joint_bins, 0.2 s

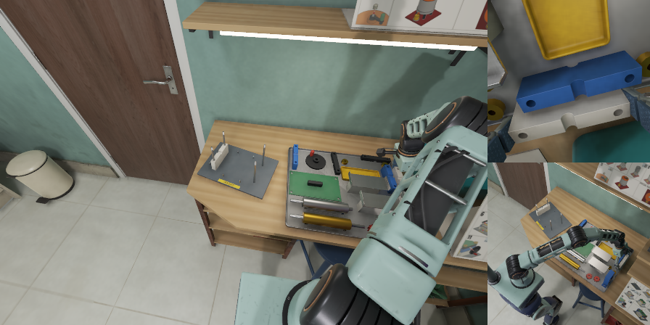R joints 35 65 7 66 -36 44 -96, 563 -424 42, -1 -35 -94, 100 -2 0, 123. Torso joints 407. Base. Camera -4 146 738, 63 9 -77, 14 -99 0

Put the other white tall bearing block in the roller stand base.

128 127 128 129 128 128 128 208 128 128 128 128
